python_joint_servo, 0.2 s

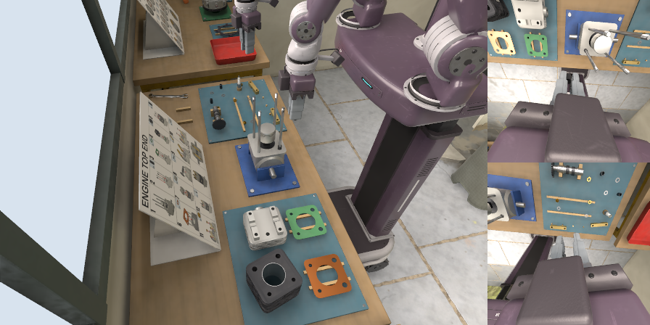R joints 15 18 23 111 1 29 -33, 388 -275 282, -1 1 -100, 29 -96 -1, 20. L joints -19 17 14 125 -1 25 14, 346 90 292, 0 1 -100, -11 -99 -1, 11. Torso joints 822. Base. Camera 587 657 787, -12 -65 -75, -98 21 -2
right.servo_j([0.263, 0.312, 0.394, 1.931, 0.019, 0.514, -0.575])
right.gripper.move(0.020)
left.servo_j([-0.336, 0.298, 0.239, 2.178, -0.017, 0.429, 0.236])
left.gripper.move(0.011)
torso.move(0.822)
base.move(0.000, 0.000, 0.000)

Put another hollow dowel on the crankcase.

right.servo_j([0.279, 0.318, 0.394, 1.922, 0.008, 0.509, -0.631])
left.servo_j([-0.409, 0.293, 0.205, 2.138, 0.001, 0.505, 0.459])
left.gripper.move(0.009)
